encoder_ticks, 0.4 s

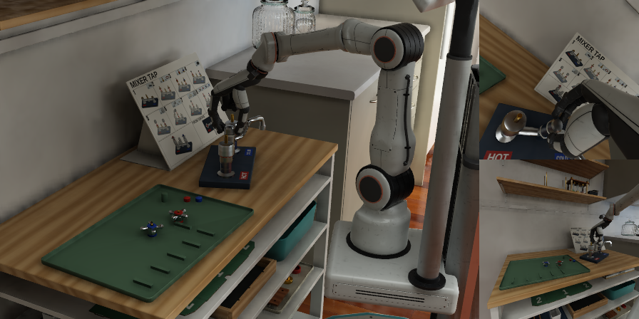R joints 35 -5 112 6 47 -44, 529 -251 139, -1 -1 -100, 97 -24 -1, 33, tips 21 39 177, 34 94 179, 9 93 178, -14 57 94, -30 55 84. Torso joints 296. Base. Camera 106 1601 857, 19 -90 -40, -98 -21 1
2447,1991,3318,2118,2581,1548,33,21,39,177,34,94,179,9,93,178,-14,57,94,-30,55,84,296,0,0,2048

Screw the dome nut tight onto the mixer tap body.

2517,2075,3229,2254,2797,1042,32,21,39,177,34,94,179,9,93,178,-14,57,94,-30,55,84,296,0,0,2048
